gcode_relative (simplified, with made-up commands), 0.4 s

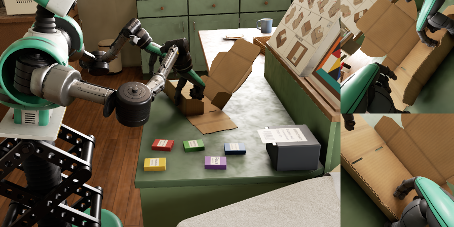R 519 -10 25, -29 -12 -95, 86 40 -31, 54, tips 16 8 124, 23 76 124, 6 78 124, -10 41 65, -21 40 58. L 461 177 74, 5 -1 -100, -98 17 -5, 49, tips 15 -3 124, 15 -92 126, 6 -43 74, -10 -40 66, -22 -39 59. Base. Camera 336 -1266 567, 9 90 -42, 99 -12 -5

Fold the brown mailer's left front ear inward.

T1 G91 G1 X0.0 Y0.0 Z0.0 A0.0 B0.0 C0.0 S55.3
T2 G91 G1 X3.6 Y-10.3 Z-16.8 A-0.1 B0.3 C3.8 S40.1
T2 M100 (thumb) 0.2 -5.9 -9.4
T2 M100 (index) 0.1 6.4 -8.9
